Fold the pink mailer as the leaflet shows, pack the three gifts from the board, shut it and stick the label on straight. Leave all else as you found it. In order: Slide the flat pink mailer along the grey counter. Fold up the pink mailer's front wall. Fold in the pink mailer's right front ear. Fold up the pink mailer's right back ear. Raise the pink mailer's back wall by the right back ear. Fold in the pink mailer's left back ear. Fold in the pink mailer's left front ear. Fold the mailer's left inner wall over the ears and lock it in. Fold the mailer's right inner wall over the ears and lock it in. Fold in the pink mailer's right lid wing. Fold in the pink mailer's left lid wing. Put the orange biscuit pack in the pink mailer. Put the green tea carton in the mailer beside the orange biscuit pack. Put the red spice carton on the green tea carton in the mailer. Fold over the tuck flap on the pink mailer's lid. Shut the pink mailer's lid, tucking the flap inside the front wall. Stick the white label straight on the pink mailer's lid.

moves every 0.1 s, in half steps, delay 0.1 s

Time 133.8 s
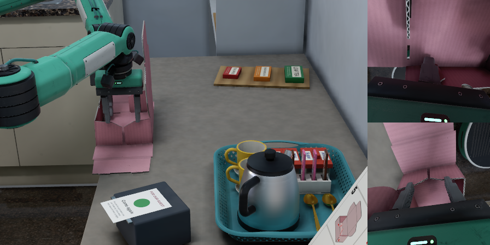C524 R457651589500599511400500499063e416598499 L443665628500598479500479402000e409583722

L538450506
L535424512
L518412518e483462510
L498430532498500496500
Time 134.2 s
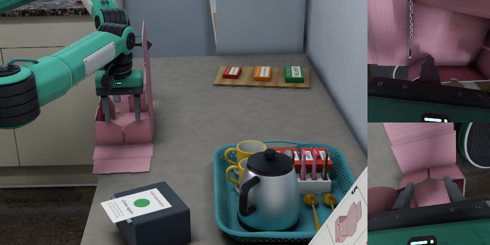C524 R457651589500599511400500499063e416598499 L449652630500598479500479402000e408580723

L480462548495502489500
L462482566492502483500
L449488577491502475500
L444494580489500473500
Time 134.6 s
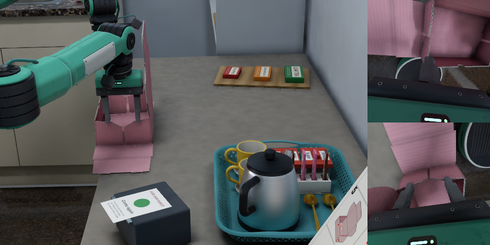C524 R457651589500599511400500499063e416598499 L443644642510596475496475403000e397577735

L447500574487498472500e382538595
L454518567487492472500e384546579
L459538558487486474500e390554566
L464558550485482476500
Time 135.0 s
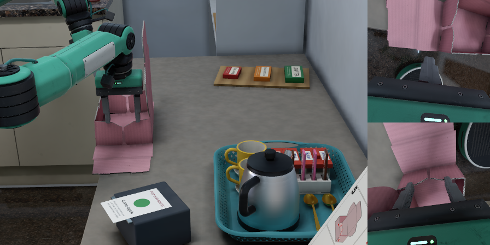C524 R457651589500599511400500499063e416598499 L432646658532589467494467406000e372585755

L471564541485480476500
L481542524491486487500
hold
hold
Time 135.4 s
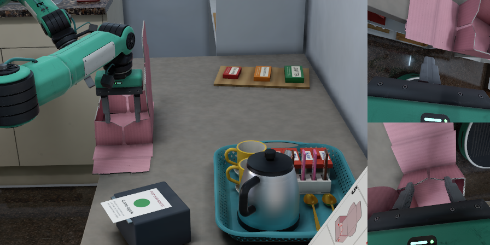C524 R457651589500599511400500499063e416598499 L427657666547580464500459409000e353596764

hold
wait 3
L502500498
hold
hold
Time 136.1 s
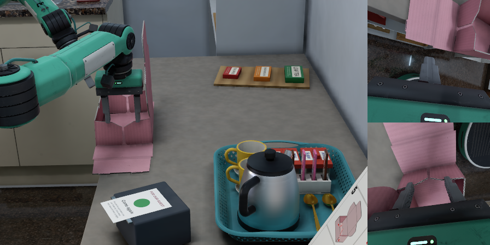C524 R457651589500599511400500500063e416598499 L427657666547581464500459409000e353596764

hold
L504540517493494493500
L508578531485488486500
L519588526486488484500
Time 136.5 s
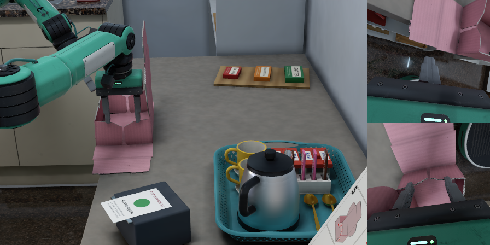C524 R457651589500599511400500500063e416598499 L428663668551578463501456410000e351597764

L535578512489490487500
L544544501
L543504497
Re504516502 L527460493500500498500e517482496
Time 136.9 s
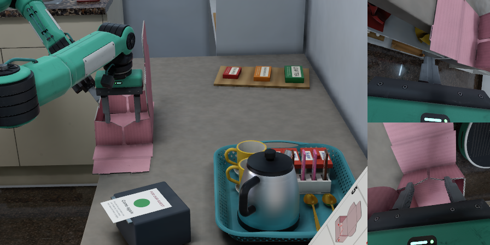C524 R457651589500599511400500500063e416598499 L436676671558571461503450414000e353602764

L508430487500500498512
L500420480
L501426474500500500533
L506432464
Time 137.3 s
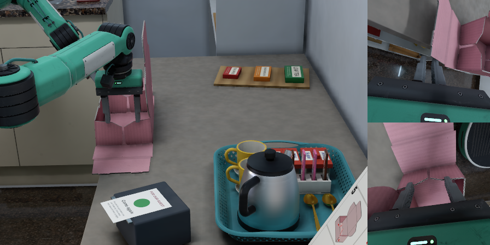C524 R457651589500599511400500500063e416598499 L438661668559571461502450413021e354599764

L513438455500500502515
L531446457501504506500e557468480
L549456463501506510514e563458475
L560464469501506510500e566456467
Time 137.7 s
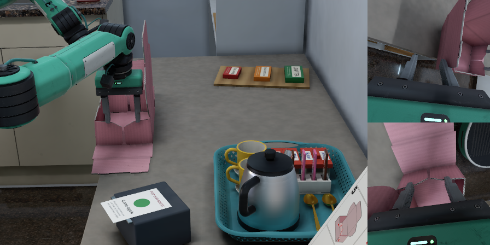C524 R457651589500599511400500501063e416599499 L442649660556573460502450413056e362594761

R494532499e502508504 L566472467505504509508e575462458
L569480462513502508500e587462448
L566484453520502504500e592458438
L547488439527500497500
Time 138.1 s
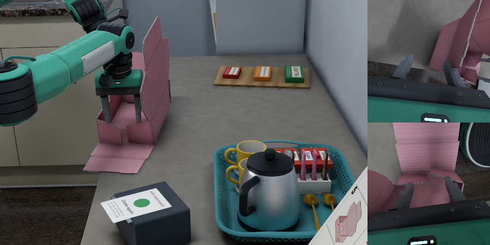C524 R457650588502600509400501504065e416597499 L456642655551577463503455411064e375585753

L524494428531498492500
L509520421536496488500
L507534438536494484500
L494546451532500486500e571488422
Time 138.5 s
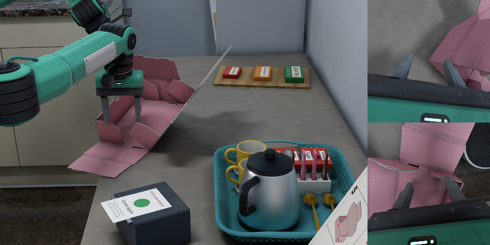C524 R457651588498600509400498500066e416597499 L462641644559579482505474403063e393577739

L491562453531504490500
L498568462529508497500
L512564485524508503483
L513564506516508504500e521520478
